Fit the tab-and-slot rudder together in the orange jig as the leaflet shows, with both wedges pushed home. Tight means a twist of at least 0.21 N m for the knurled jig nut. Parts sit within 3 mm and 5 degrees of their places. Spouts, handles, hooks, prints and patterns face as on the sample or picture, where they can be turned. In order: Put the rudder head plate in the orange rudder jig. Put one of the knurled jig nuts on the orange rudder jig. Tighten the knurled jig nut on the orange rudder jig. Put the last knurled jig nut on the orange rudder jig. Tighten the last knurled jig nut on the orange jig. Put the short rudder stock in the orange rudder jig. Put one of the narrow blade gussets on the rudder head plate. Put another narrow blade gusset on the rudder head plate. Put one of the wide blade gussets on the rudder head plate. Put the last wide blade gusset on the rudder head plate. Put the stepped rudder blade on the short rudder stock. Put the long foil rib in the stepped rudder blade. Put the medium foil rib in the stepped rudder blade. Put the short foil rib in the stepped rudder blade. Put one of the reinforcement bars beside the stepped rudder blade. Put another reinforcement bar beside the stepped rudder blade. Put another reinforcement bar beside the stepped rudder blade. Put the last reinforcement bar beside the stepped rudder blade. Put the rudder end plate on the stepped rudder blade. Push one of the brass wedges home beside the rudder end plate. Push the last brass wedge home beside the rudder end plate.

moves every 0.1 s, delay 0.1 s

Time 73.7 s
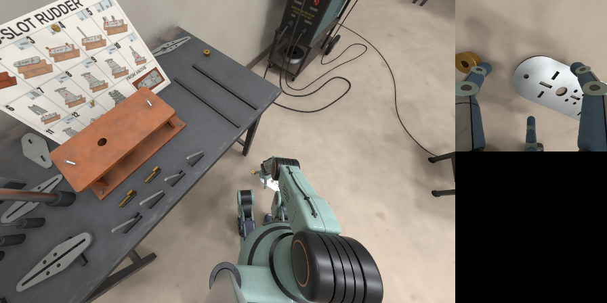C569 R574805311512599493586486451141t500421647i568539647m432539647e562660290

hold
hold
hold
R503497499500500501500
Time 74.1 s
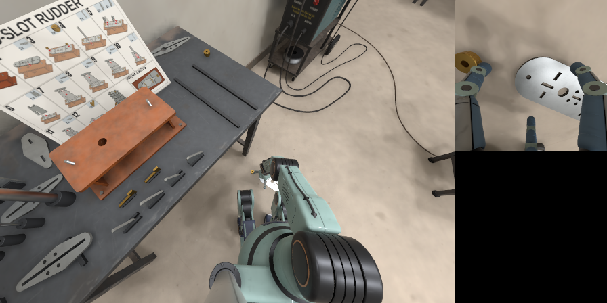C569 R573805312512599493586486451141t500421647i568539647m432539647e561660290

R506494497
R508492495
R510493494499500500500
R515495493
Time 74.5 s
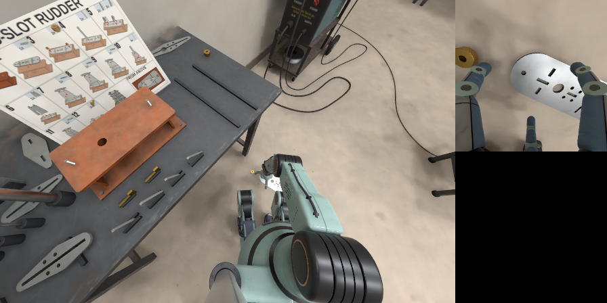C569 R576803310511599493586487451141t500421647i568539647m432539647e563657293

R519498491
R521499491500500499500
R521500490
R522500490499500499500
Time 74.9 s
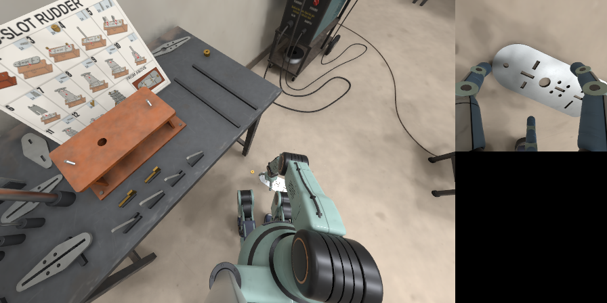C569 R584802307512599493586486451141t500421647i568539647m432539647e569655294

R522500490
R522500491
R521500491500500499500
R521500491
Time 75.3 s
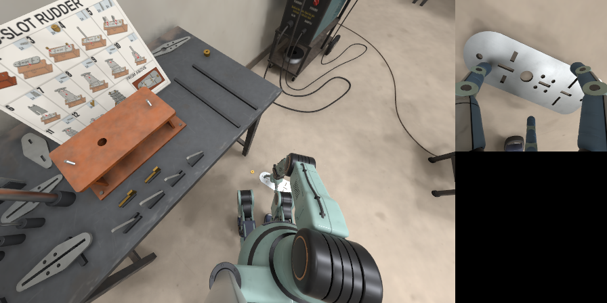C569 R593802302513599492586485451141t500421647i568539647m432539647e575654292

R521500491500500499500
R521500491499500499500
R521500491
R519500492
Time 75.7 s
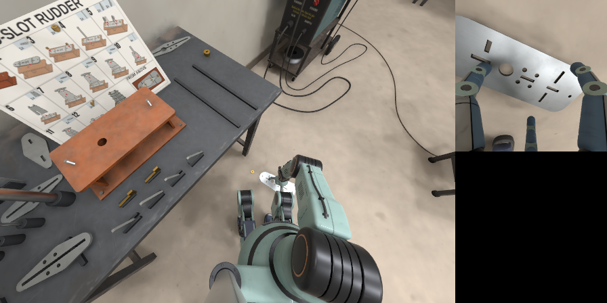C569 R602802298514599491586484451141t500421647i568539647m432539647e581654290

R515500494
R508500497500500499500
hold
R500500500
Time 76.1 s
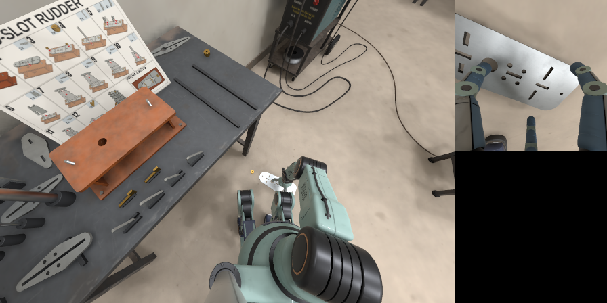C569 R608802296514599491586483451141t500421647i568539647m432539647e585655288

hold
hold
R499503500
R499506500
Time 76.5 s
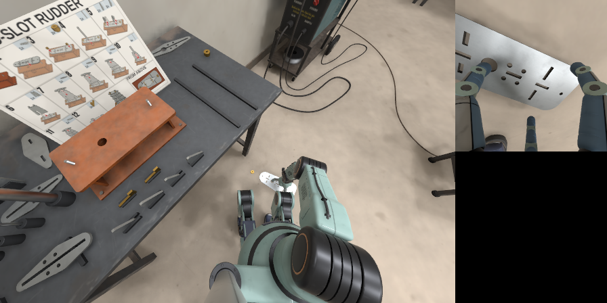C569 R608802296515599491586483451141t500421647i568539647m432539647e585655288

R499507499
R499505500
R500503501
hold
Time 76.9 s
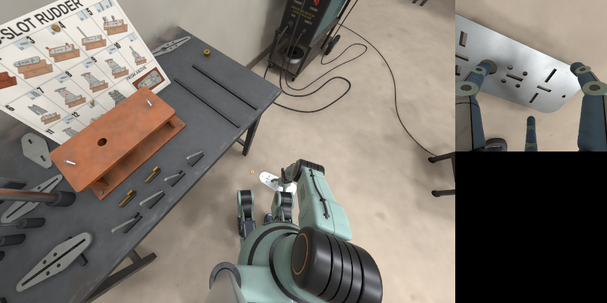C569 R607804296515599491586483451141t500421647i568539647m432539647e584658286

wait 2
R500501500
R500503500
R500504500
R500503500
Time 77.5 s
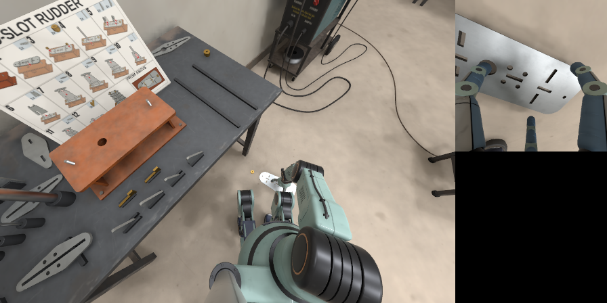C569 R607805296515599491586483451141t500421647i568539647m432539647e584659284

R500502500
R500500500
hold
hold
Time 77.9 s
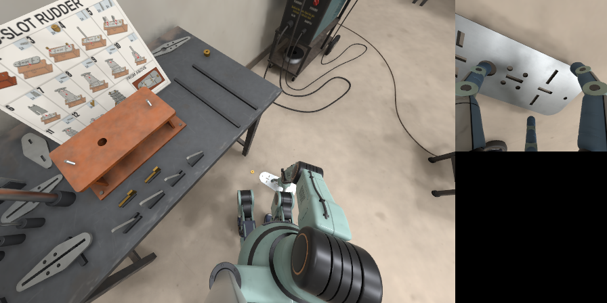C569 R607805296514599491586483451141t500421646i568539647m432539647e584659284

hold
hold
hold
R499500502
R498500504
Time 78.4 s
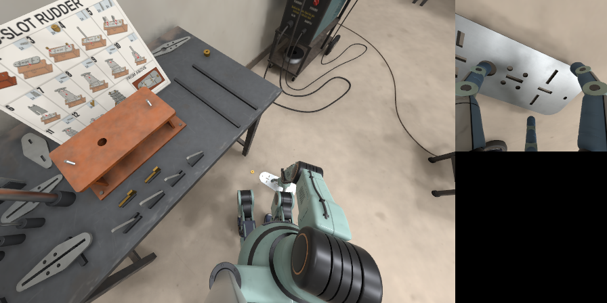C569 R607805296515599491586483451141t500421646i568539647m432539647e584659284

R498500506
R498500506
R498500507
R499501506t500496499
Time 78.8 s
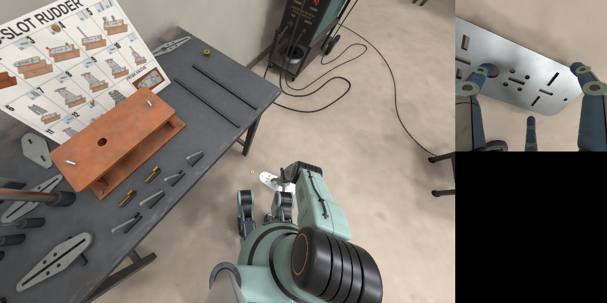C569 R606805298514599491586483452139t500424648i568539647m432539647e583660284

R499501505t500494498
Rt500493498
R500501502t500492498
hold
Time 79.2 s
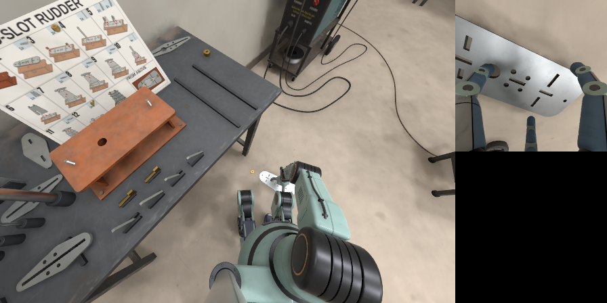C569 R606805299514599491586483452138t500425648i568539647m432539647e582660284

Rt500492497
Rt500492497
Rt500492497
Rt500492497
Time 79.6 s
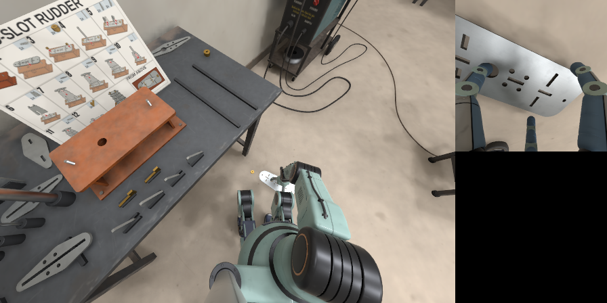C569 R606805299515599491586483452140t500423647i568539647m432539647e582660284

hold
B501501500
Rt500493498 B503501500
B504502500
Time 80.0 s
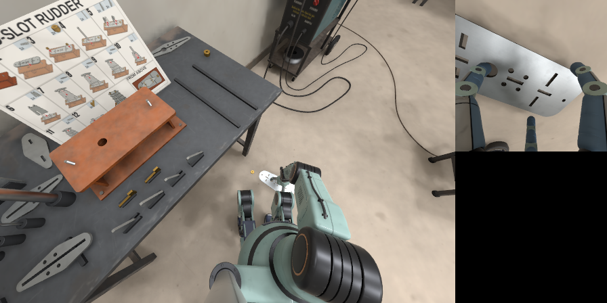C569 R606805299515599491586483452141t500421646i568539647m432539647e582660284

B505502500
B506503500
B508504500
B509504500
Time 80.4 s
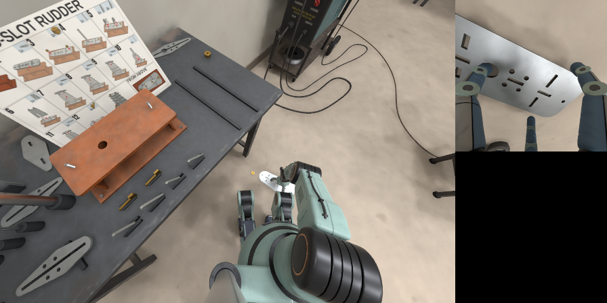C569 R606805298514599491586483452140t500424648i568539647m432539647e582660284

Rt500489496 B509504500
Rt500487495 B509504500
Rt500485494 B509504500
Rt500483494 B509504500
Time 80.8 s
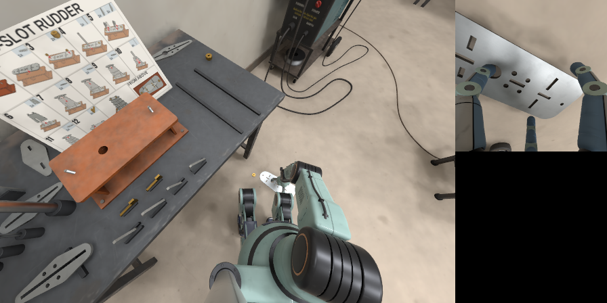C569 R606805298514599491587483453137t500428648i568539647m432539647e583660284

Rt500481493 B509504500
Rt500480493 B508504500
Rt500480493 B507504500
Rt500480493 B506503500
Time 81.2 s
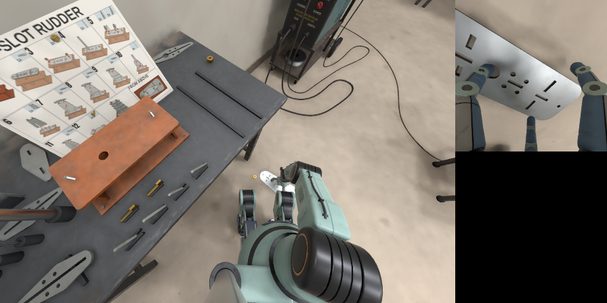C569 R606805298514599491586483453138t500425647i568539647m432539647e583660284

Rt500481492 B505502500
R499500504501501499500 B504502500
R499500503
B502501500
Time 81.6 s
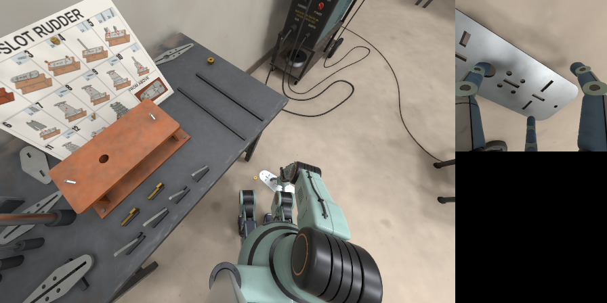C569 R606805298515598491586482452142t500419646i568539647m432539647e582660284

Rt500488495 B508503500
B518508500
Rt500490496 B524512500
B522510500
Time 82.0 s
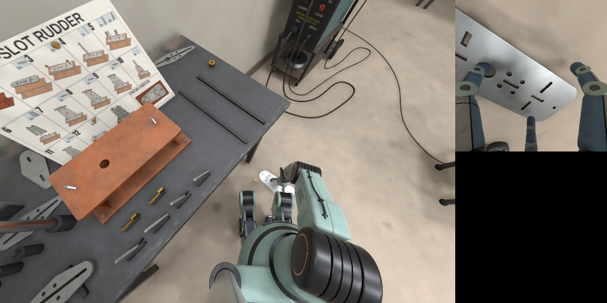C569 R606805298515598491586483453142t500420646i568539647m432539647e583660283

B511505500
Rt500489496
Rt500490496
hold
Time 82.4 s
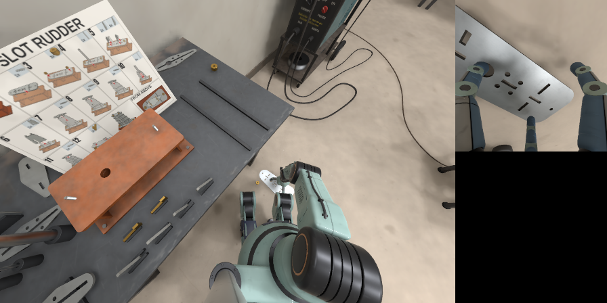C569 R606805299515598491586482452142t500417645i568539647m432539647e582660284

Rt500494497
Rt500496498
Rt500498499
Rt500499500
Rt500501500
Rt500502501
R499500500500500500500t500503501
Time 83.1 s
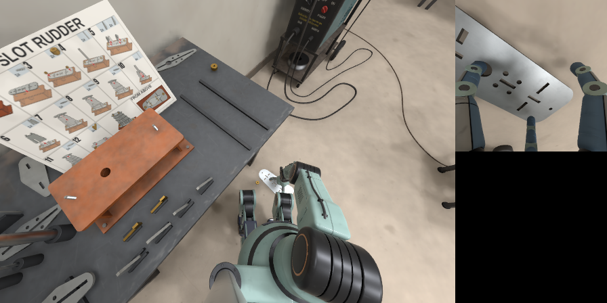C569 R606805299515598492586482452142t500415644i568539647m432539647e582660284

R496500502t500503501
R493500504t500504502
R491500506t500503501
R489501507
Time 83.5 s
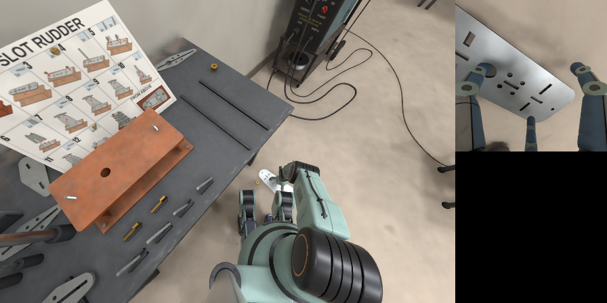C569 R604805300515598492586483452140t500423647i568539647m432539647e581660285

R488501507
R488502508t500490497
R488502509t500486496
R488502509t500480495
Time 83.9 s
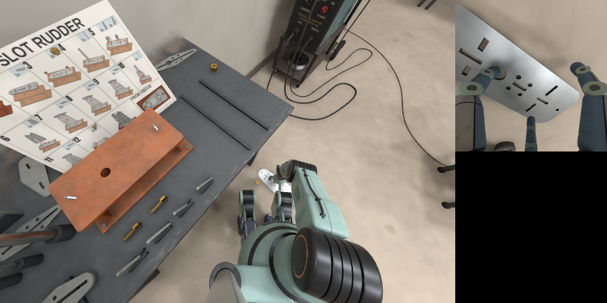C569 R600805303515599492586483452131t500437650i568539647m432539647e578660286

R487502509t500475494
R486502510t500471492
R486502509t500469491
R486502509t500467489
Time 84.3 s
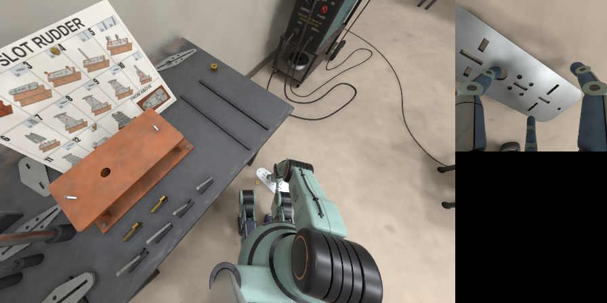C569 R595805305515599491586483452132t500436650i568539647m432539647e575660287

R487502510t500468488
R487501509t500472488
R489501508
R492500506
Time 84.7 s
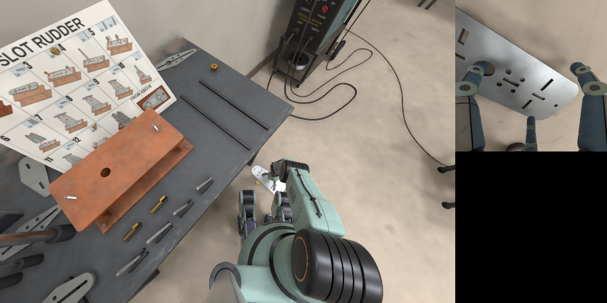C569 R590805308515598491586482452142t500414645i568539647m432539647e571661287

R495500504t500488493
Rt500490494
Rt500492495
Rt500495497
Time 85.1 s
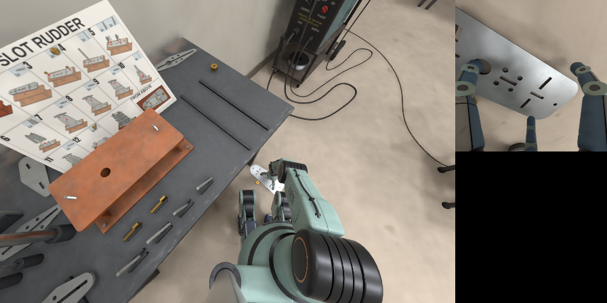C569 R589806309516598491586482452142t500410642i568539647m432539647e570662286

Rt500498499
Rt500501500
Rt500503501
R501499500t500505502
R503497498t500508504
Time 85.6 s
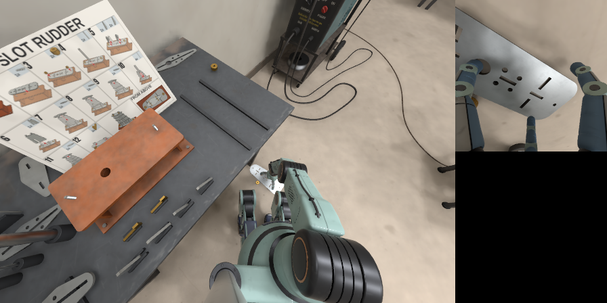C569 R589806309516598491586482452142t500411642i568539647m432539647e570662287

R505494497t500508504
R505488497t500507503
R503482498t500496499i507505497m493504498
R500478499500499501500t500482490i517510489m483510489
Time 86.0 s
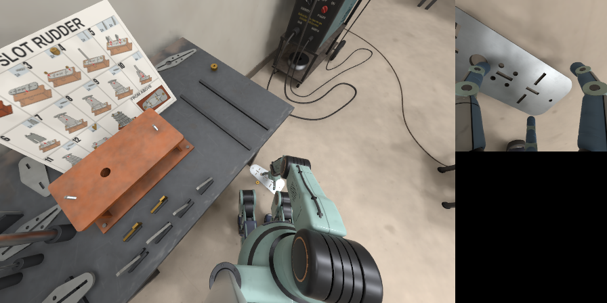C569 R590802309515598492586483452142t500420646i568539647m432539647e572657290

R495479500501498502500t500471481i526516482m474515482
R485488503503496505500t500477483
R478497506504494507500
R479500509506493506500
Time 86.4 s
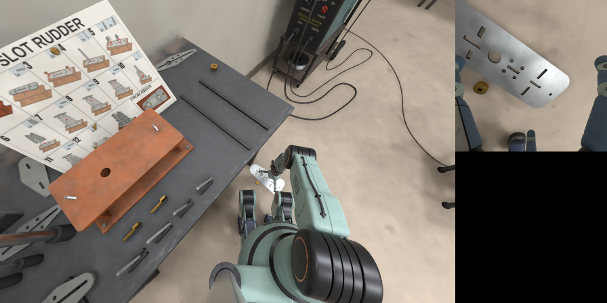C569 R586795310510599496589489455142t500393629i592554631m408553631e573647298

R485500507505495504500i502501498m496501497
R493499503503498502500m497501498
hold
hold
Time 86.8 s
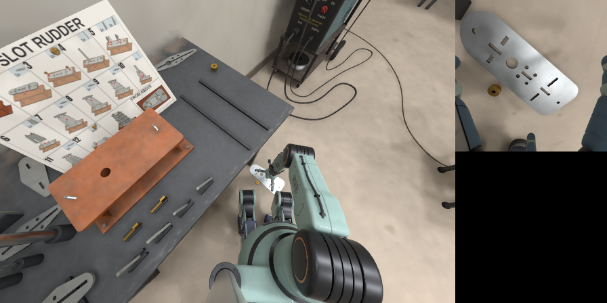C569 R581795312505600502592496460142t500391627i595555629m405555629e571646299

R499500502501500500500
R496499511505500502500
R492498519510500504500
R492498516509498503500
